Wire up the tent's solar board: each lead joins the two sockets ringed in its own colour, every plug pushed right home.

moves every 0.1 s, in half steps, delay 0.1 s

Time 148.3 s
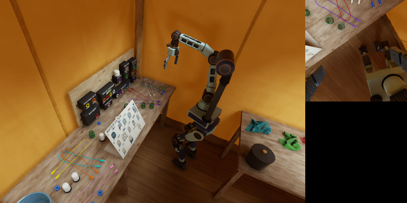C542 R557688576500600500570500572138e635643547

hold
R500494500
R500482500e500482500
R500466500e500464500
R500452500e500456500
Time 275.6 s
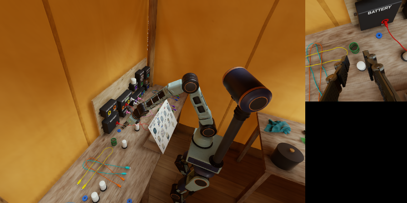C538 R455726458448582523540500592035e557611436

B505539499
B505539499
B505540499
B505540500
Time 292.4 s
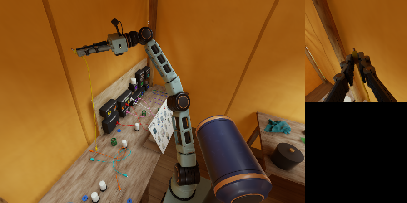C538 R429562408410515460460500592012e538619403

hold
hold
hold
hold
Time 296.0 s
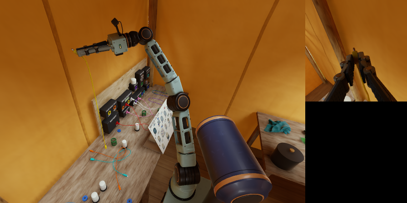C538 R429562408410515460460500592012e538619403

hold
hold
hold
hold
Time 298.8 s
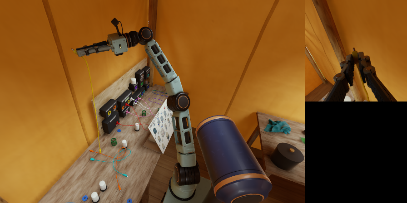C538 R429562408410515460460500592012e538619403

hold
hold
hold
hold
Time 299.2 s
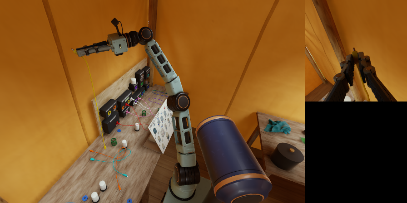C538 R429562408410515460460500592012e538619403

hold
hold
hold
hold
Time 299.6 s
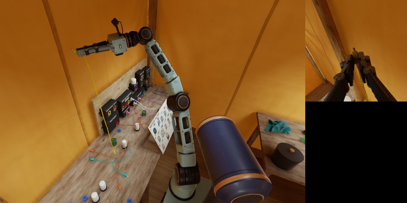C538 R429562408410515460460500592012e538619403

hold
hold
hold
hold
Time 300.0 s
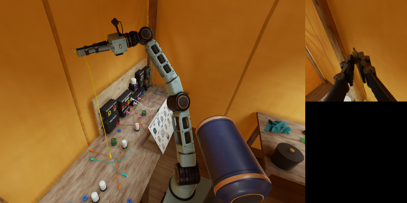C538 R429562408410515460460500592012e538619403

hold
hold
hold
hold
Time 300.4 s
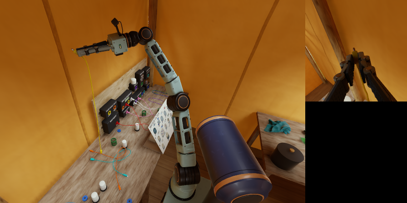C538 R429562408410515460460500592012e538619403

hold
hold
hold
hold
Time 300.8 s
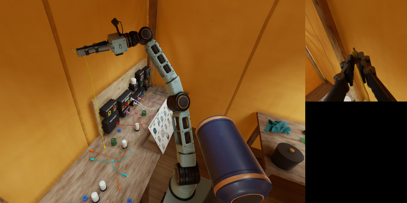C538 R429562408410515460460500592012e538619403

hold
hold
hold
hold
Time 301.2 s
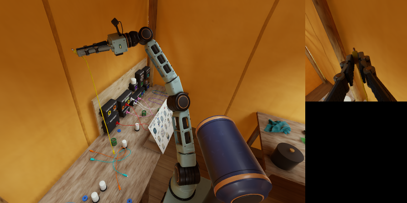C538 R429562408410515460460500592012e538619403

hold
hold
hold
hold
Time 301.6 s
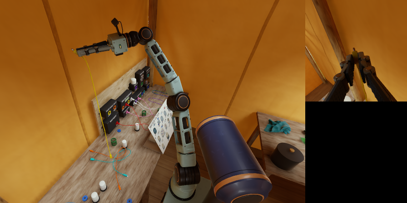C538 R429562408410515460460500592012e538619403

hold
hold
hold
hold
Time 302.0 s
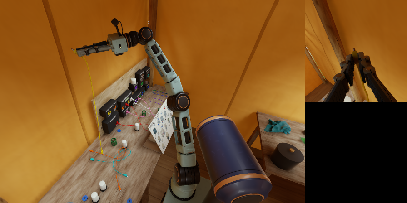C538 R429562408410515460460500592012e538619403

hold
hold
hold
hold
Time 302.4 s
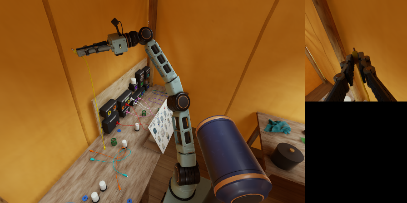C538 R429562408410515460460500592012e538619403

hold
hold
hold
hold
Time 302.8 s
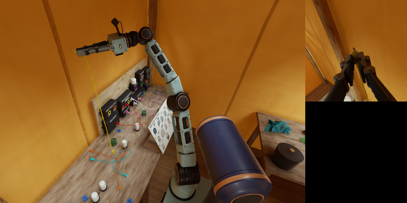C538 R429562408410515460460500592012e538619403

hold
hold
hold
hold
